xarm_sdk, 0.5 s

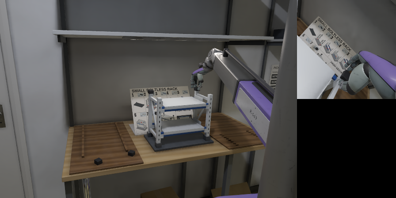R 900 -29 299, 6 3 -100, 94 34 6, 39, tips 15 22 122, 20 78 122, 4 74 123, -11 78 118, -28 73 108. Base. Camera -302 411 544, 96 -12 -25, -12 -99 1
arm.set_servo_cartesian([899.7, -29.4, 299.4, 176.3, -0.7, 109.9])
arm.set_gripper_position(358)
arm.move_thumb(14.9, 22.0, 121.7)
arm.move_index(20.5, 78.3, 122.4)
arm.move_middle(4.2, 73.9, 123.3)
arm.move_ring(-11.4, 78.1, 118.3)
arm.move_little(-27.5, 72.7, 107.6)
base.move(0.0, 0.0, 0.0)

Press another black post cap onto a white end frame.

arm.set_servo_cartesian([899.7, -29.9, 317.1, 176.3, -0.8, 109.8])
arm.set_gripper_position(336)
arm.move_thumb(15.0, 22.4, 122.1)
arm.move_index(21.4, 73.7, 122.8)
arm.move_middle(4.2, 73.8, 123.3)
arm.move_ring(-12.5, 74.2, 119.1)
arm.move_little(-27.5, 75.3, 107.6)
base.move(-0.2, 0.2, 0.0)
